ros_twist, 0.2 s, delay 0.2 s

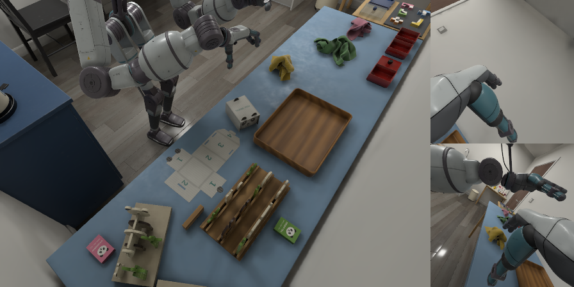R 612 -109 985, 20 28 -94, 41 85 34, 119, tips 21 -14 152, 30 130 154, 6 130 155. L 732 -37 1200, 53 -84 13, -76 -54 -36, 119, tips 21 14 152, 30 -130 154, 6 -130 154. Base. Camera 866 -964 1631, -22 51 -83, 92 40 0

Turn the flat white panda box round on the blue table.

right_twist: {linear: {x: 0.008, y: 0.014, z: -0.029}, angular: {x: -0.27, y: -0.16, z: 0.30}}
right_gripper: {position: 0.119}
right_thumb: {thumb_x: 0.000, thumb_y: 0.000, thumb_z: 0.000}
right_index: {index_x: 0.000, index_y: 0.000, index_z: 0.000}
right_middle: {middle_x: 0.000, middle_y: 0.000, middle_z: 0.000}
left_twist: {linear: {x: 0.000, y: 0.000, z: 0.000}, angular: {x: 0.00, y: 0.00, z: 0.00}}
left_gripper: {position: 0.119}
left_thumb: {thumb_x: 0.000, thumb_y: 0.000, thumb_z: 0.000}
left_index: {index_x: 0.000, index_y: 0.000, index_z: 0.000}
left_middle: {middle_x: 0.000, middle_y: 0.000, middle_z: 0.000}
cmd_vel: {linear: {x: 0.000, y: 0.000}, angular: {z: 0.00}}
